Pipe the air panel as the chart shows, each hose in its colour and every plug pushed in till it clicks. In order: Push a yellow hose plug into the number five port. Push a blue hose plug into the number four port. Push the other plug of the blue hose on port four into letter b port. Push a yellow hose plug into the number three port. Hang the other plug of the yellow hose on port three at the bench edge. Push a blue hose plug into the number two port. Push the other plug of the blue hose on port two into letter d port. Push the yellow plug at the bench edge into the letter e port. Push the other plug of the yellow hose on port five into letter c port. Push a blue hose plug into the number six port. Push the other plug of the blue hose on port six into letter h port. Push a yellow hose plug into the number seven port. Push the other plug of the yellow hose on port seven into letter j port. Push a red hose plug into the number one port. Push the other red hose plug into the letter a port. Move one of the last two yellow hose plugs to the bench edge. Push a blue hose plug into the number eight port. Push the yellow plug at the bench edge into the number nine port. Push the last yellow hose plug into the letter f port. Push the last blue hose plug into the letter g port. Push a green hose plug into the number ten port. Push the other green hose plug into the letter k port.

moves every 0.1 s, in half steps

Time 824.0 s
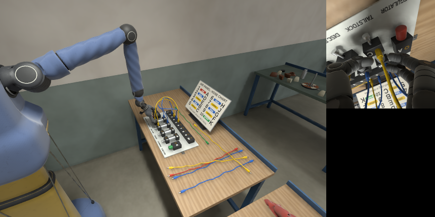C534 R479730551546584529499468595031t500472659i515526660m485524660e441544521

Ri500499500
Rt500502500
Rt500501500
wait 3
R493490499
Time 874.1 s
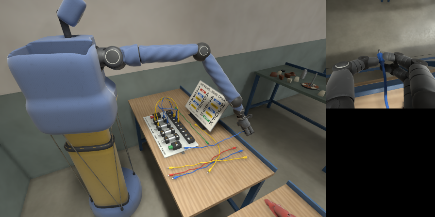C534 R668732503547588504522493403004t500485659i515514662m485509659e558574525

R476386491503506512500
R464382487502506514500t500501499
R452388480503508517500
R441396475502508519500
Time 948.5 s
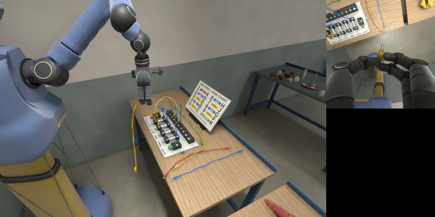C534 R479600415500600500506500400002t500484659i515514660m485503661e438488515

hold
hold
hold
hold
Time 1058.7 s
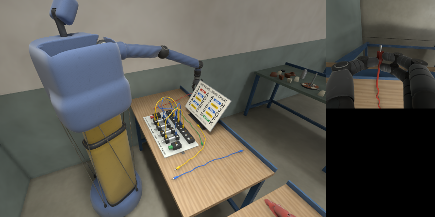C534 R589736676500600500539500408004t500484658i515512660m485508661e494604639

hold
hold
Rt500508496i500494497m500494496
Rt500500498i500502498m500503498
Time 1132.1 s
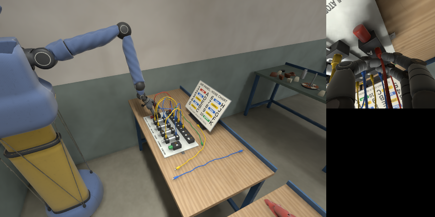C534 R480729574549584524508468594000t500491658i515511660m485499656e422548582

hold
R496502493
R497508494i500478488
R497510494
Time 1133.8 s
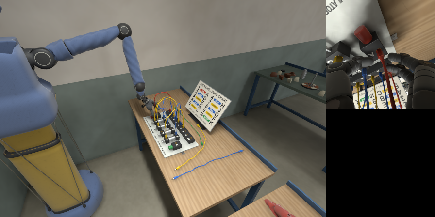C534 R480730573549584524508468595031t500472659i515526660m485524660e422549581

Ri500499500
Ri500499500
hold
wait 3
R492490500
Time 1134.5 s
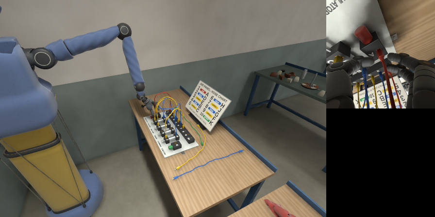C534 R480730573549584524508469595029t500473659i515525660m485525660e422549582

R483480503
R472462506
R465444507
R462422507499500504500
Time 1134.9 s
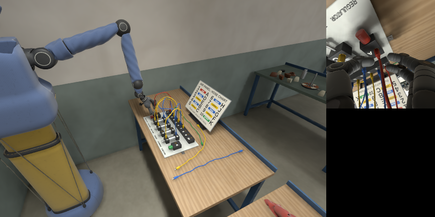C534 R475723575550584524508468595029t500473659i515525660m485525660e420542582

R463406506497500508500e463412512
R472394506492500517500
R482392504487500527500
R493392504483500537500
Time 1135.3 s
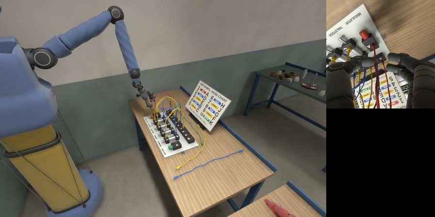C534 R469703576540589519511474596029t500473659i515525660m485525660e410520584

R500394503482500541500
R504394501480500543500e453432507
R504394499480502540500e460448506
R504400501483500534500e472460500
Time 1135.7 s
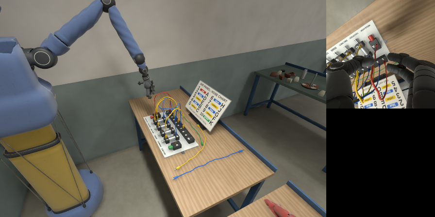C534 R469682576515599507516491598029t500473659i515525660m485525660e398502585

R504412501487500527500e483472494
R504430499492500520500e491484492
R503448497e496492493
R501466496
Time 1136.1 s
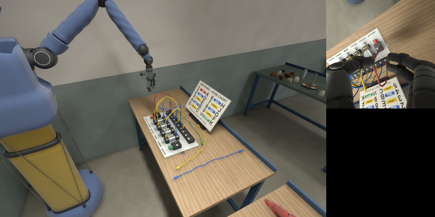C534 R469668576501600500517500599029t500473659i515525660m485525660e393495583

hold
hold
hold
hold
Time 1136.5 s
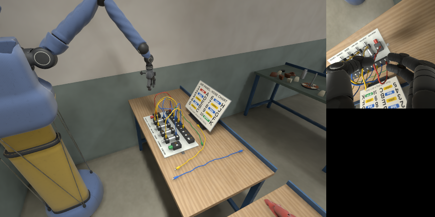C534 R469666576501600500517500599029t500473659i515525660m485525660e393494583

R499496499
R497496500
R496496501 B499500500
R496498501 B498500500
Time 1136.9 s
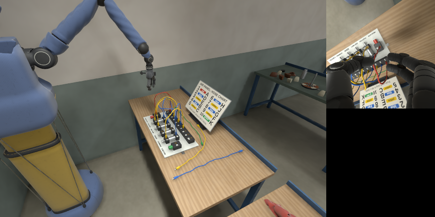C534 R469666577501600500517500599029t500473659i515525660m485525660e392494583

R496498501 B497500500
R496498504 B497500499
R494498506 B496500499
R493496507 B496500499
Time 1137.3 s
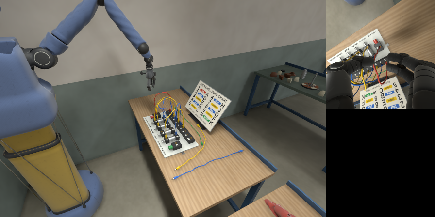C534 R469666576501600500517500599029t500473659i515525660m485525660e393494582

R493496507 B495500499
R493496510 B494500499
R492498511 B494500499
R492498511 B494500499
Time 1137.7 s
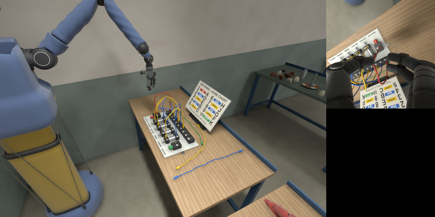C534 R469666576501600500517500599029t500473659i515525660m485525660e393493580

R490498513 B493500499
R490496516500498500500 B492499499
R490496516e503512511 B491499499
R489496517e503512511 B491500499
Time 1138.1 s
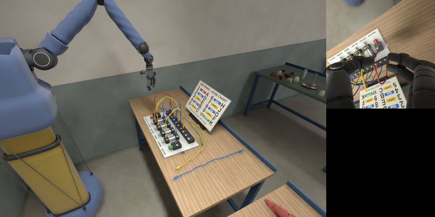C534 R469666577501600500516500599029t500473659i515525660m485525660e394493578

R488498519e504512510 B490500498
R486496520e504510507 B490500498
R486496520e504510507 B489500498
R486498523e504510507 B489499498
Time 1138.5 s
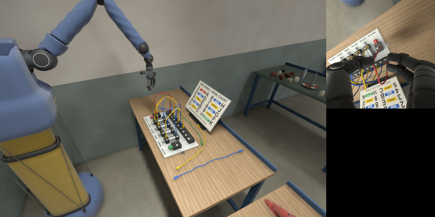C534 R469666577501600500517500599029t500473659i515525660m485525660e394492575

R486498523e503510508 B488499499
R485498524501498501500e503510508 B488500499
R485498524 B487500498
R485496524 B487499497
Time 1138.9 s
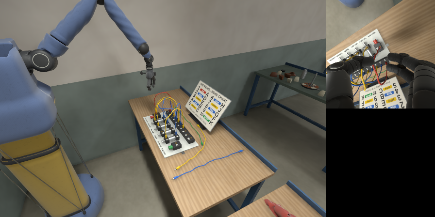C534 R469666577500600500517500599029t500473659i515525660m485525660e395491572

R484496526 B487499498
R484496529 B486500498
R481498532500498500500 B485500498
R482496530 B485500498
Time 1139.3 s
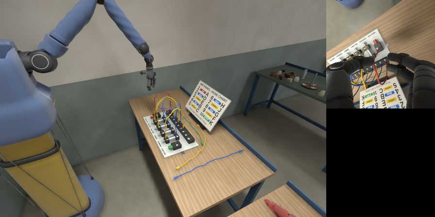C534 R469666577500600500517500599029t500473659i515525660m485525660e397491567

R482496530e498512517 B485499497
R481496532 B485499497
R483498533500498500500 B484500498
R481498535 B484500498
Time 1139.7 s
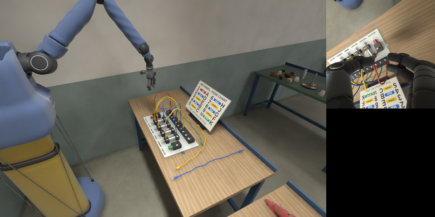C534 R469666577500600500517500599029t500473659i515525660m485525660e398490563

R480496533 B483499497
R480496533e499510516 B483499497
R480498536e499512518 B483500498
R479498535500498500500e498512517 B483500497
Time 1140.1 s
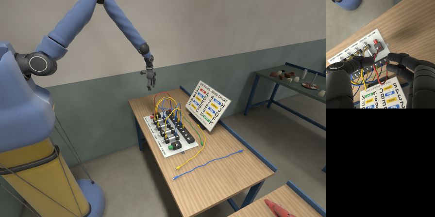C534 R469666577500600500517500599029t500473659i515525660m485525660e399490558

R478496536e499512513 B482499497
R480496536e499510513 B482499497
R481496536e501512514 B482499498
R479498538501498499500e501512514 B482500497
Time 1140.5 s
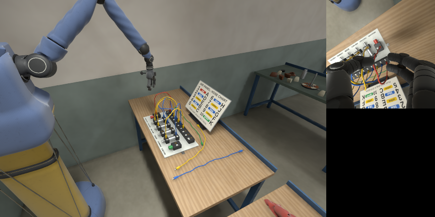C534 R469666577500600500517500599029t500473659i515525660m485525660e401490553

R478496539e499512516 B482500497
R477496538e502514515 B482499497
R477496538501498501500e502514515 B481499497
R480498538 B481500497
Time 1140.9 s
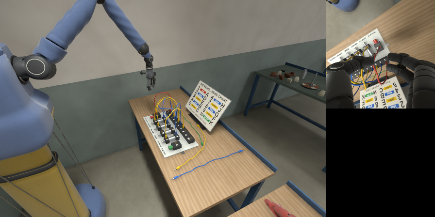C534 R469666577501600500517500599029t500473659i515525660m485525660e402490547

R481498537 B482500497
R477496538 B482499497
R477496538500498500500e497516521 B481499497
R479496540 B481499498
